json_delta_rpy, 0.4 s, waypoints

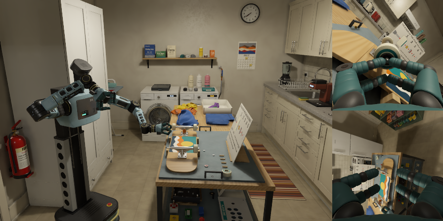R 541 -228 392, 79 0 -61, -57 -36 -74, 30, tips 19 -23 109, 19 23 109, -19 23 109, -19 -23 109. L 648 339 95, 93 38 0, 25 -63 73, 5, tips 19 9 109, 19 -11 109, -19 -6 107, -19 7 107. Base. Camera 1437 -1284 738, -45 86 -26, 89 46 -1

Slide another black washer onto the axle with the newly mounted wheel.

{"right": {"position": {"x": 0.4, "y": 0.1, "z": -0.2}, "thumb": {"thumb_x": 0.0, "thumb_y": 0.1, "thumb_z": -0.4}, "index": {"index_x": 0.0, "index_y": -0.1, "index_z": 0.1}, "middle": {"middle_x": 0.0, "middle_y": 0.3, "middle_z": 0.7}, "ring": {"ring_x": 0.0, "ring_y": -0.3, "ring_z": 0.1}}, "left": {"position": {"x": 0.2, "y": 0.4, "z": 0.2}, "rotation": {"roll": 0.0, "pitch": 0.1, "yaw": 0.0}, "grip": 0.08, "thumb": {"thumb_x": 0.0, "thumb_y": 3.1, "thumb_z": 0.1}, "index": {"index_x": 0.0, "index_y": -4.0, "index_z": -0.1}, "middle": {"middle_x": 0.0, "middle_y": -3.1, "middle_z": 0.1}, "ring": {"ring_x": 0.0, "ring_y": 3.1, "ring_z": 0.1}}, "base": {"forward": 0.2, "left": 0.0, "turn_left": 0.0}}
